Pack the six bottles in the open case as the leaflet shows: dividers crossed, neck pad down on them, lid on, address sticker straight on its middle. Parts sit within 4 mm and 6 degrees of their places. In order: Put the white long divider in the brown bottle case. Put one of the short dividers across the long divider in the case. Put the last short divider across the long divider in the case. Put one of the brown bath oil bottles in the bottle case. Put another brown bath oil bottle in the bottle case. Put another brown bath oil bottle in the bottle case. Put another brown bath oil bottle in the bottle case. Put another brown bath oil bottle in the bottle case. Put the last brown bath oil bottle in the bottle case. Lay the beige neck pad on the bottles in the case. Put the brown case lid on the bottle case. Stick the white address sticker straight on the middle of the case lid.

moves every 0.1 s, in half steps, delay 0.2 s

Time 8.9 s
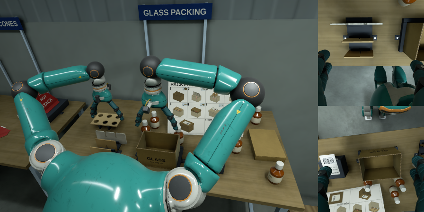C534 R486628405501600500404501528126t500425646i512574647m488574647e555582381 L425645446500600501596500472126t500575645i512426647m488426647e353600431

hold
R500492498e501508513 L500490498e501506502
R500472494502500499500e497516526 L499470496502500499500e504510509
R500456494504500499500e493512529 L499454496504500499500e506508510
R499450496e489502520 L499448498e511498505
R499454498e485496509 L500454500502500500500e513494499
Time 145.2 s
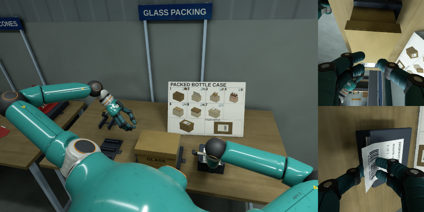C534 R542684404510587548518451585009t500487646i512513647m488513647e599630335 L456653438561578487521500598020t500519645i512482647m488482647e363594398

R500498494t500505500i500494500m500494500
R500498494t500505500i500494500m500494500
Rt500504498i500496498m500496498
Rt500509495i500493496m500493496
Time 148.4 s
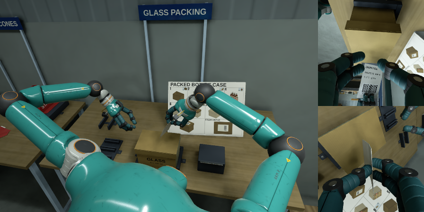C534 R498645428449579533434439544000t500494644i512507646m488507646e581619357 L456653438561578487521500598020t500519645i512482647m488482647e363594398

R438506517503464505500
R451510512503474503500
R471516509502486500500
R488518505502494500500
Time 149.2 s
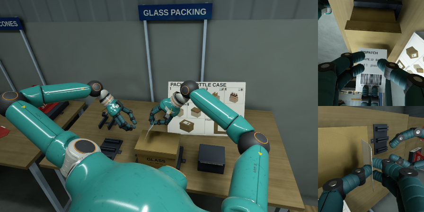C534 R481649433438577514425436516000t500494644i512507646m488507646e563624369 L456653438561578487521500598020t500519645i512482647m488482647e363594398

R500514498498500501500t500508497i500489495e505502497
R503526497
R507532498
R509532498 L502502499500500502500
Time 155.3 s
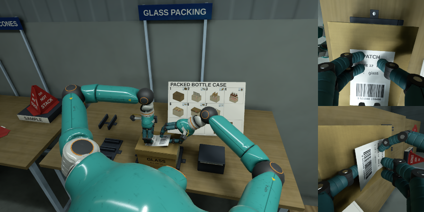C534 R493670430425564515438423514034t500474645i512525647m488525647e575647357 L475672434501600500521500598019t500519645i512482647m488482647e400610435

Rt500493502
hold
hold
R513502499 L500512500
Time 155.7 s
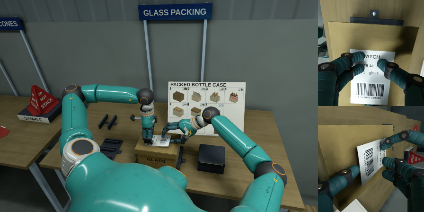C534 R495670429425564515437423514036t500473645i512526647m488526647e576647356 L475672434500600500521500598020t500519646i512482647m488482647e400610435

R524496496 L500510500
R533484494 L502508500
R537468493t500491500i500504500m500504500 L504508499
R537452493i500507500m500507500e523470489 L511508497
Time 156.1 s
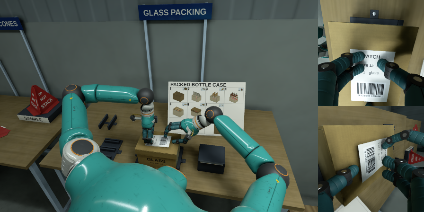C534 R500668428425564515437424515041t500468647i512526647m488526647e579646355 L475672434500600500521500598020t500519646i512482647m488482647e400610435

R537444491t500499499e523462491 L517508496i500499500
R537426491t500502499e520456495 L526510494t500504501m500499500
R539408491500498500500e517450496 L533510494
R537404493e515448500 L535510492t500502500i500501499
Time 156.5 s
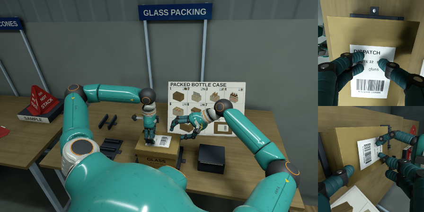C534 R508655426425564515437423514051t500464646i512532647m488532647e584638352 L479671434500600500521500598023t500521646i512481647m488481647e404610436

R534408494e511448499 L537510491
R530420495 L540510489i500501500
R524436496 L539510491t500501500m500500499
R517458496 L537510491t500496499i500503499m500503499
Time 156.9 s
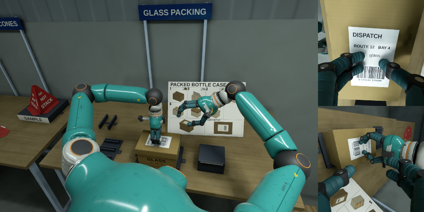C534 R515637425425565515437424514050t500465645i512533647m488533647e586629352 L485672432500600500521500598023t500521646i512482646m488481647e409611438

R511472499 L535506490t500494499i500504499m500504499
R506486500 L528494495t500499500i500499500m500501500
L513480497t500508501i500491501m500492501
R500500500 L491462502t500514501i500485501m500487501
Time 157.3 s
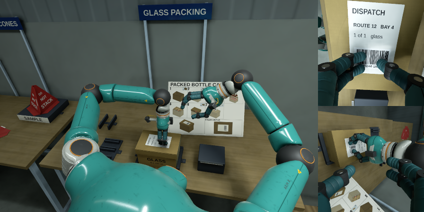C534 R518628424425565515437424514050t500465645i512533647m488533647e586623352 L493672430500600500521500598016t500517644i512485646m488483646e418612439

L467452506t500513501m500488501
L446442511t500508500m500492500e444462484
L430434515
L428434517
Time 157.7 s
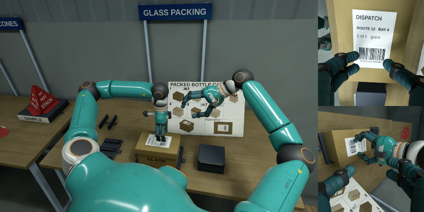C534 R519628424425565515437424514050t500465645i512533647m488533647e586623352 L487661432500600500521500598042t500531646i512471647m488471647e412606438

L433438514
L446448511
L456458510
L469470509
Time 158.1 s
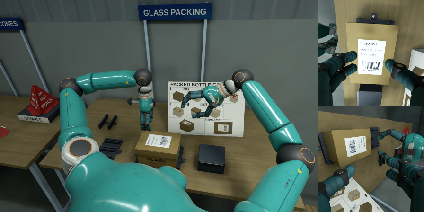C534 R518628424425565515437424514050t500465645i512533647m488533647e587623352 L474648435501600500521500598045t500532645i512470647m488470647e400601433

L480480505
L489492503
hold
hold
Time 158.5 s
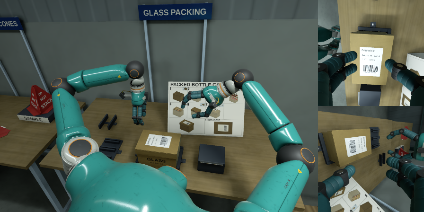C534 R519628424425564515437424514050t500465645i512533647m488533647e587623352 L467642436500600500522500598045t500532645i512470647m488469647e394598429

hold
hold
R500502500
hold
R500504500
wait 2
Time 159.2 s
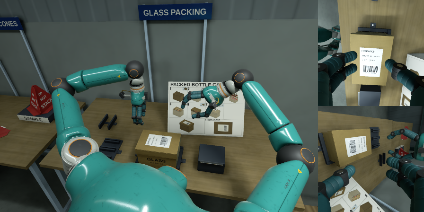C534 R519628424425565515437424514050t500465645i512533647m488533647e587623352 L467642436500600499522501598045t500532645i512470647m488469647e394598429

hold
hold
hold
hold
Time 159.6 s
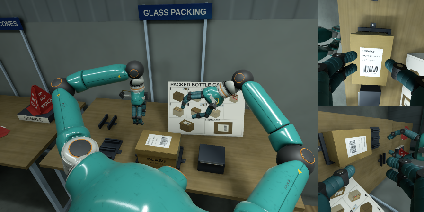C534 R518628424425565515437424514050t500465645i512533647m488533647e587623352 L467642436500600499522501598045t500532645i512470647m488469647e394598429

hold
hold
hold
hold
